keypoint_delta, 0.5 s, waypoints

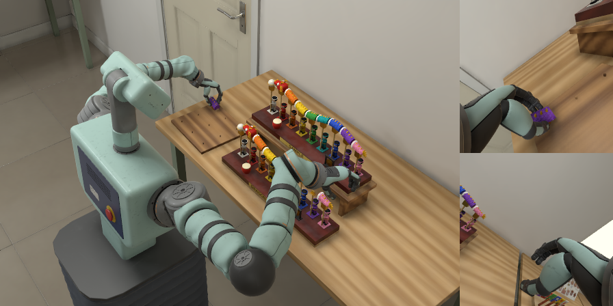R 265 1018 985, 33 94 10, 90 -34 28, 39, tips 12 14 104, 20 65 105, 6 65 105. L -86 1336 1790, 10 97 -22, -84 -4 -54, 19, tips 13 -23 104, 20 -56 105, 6 -55 105. Base. Camera 1381, -1 67 74, 100 2 0

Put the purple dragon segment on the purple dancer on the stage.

R500500500496501498504498501t500500500i500500500m500500500 L505471487514500506488499490t501492498i499503499m499505499 B500500500
